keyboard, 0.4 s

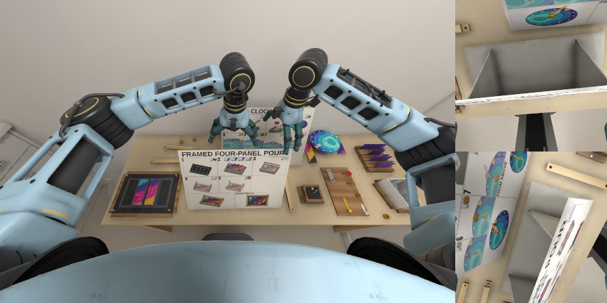R 179 408 335, 0 100 0, 31 0 -95, 112, tips 19 -75 126, 19 75 126, -19 75 126, -19 -75 126. L 19 408 315, 0 100 0, 100 0 -10, 112, tips 19 75 126, 19 -75 126, -19 -75 126, -19 75 126. Base. Head 0 57. Camera 728, 0 84 54, 100 0 0

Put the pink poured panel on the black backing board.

R> d1 L> d1 B 29 -111 0.0
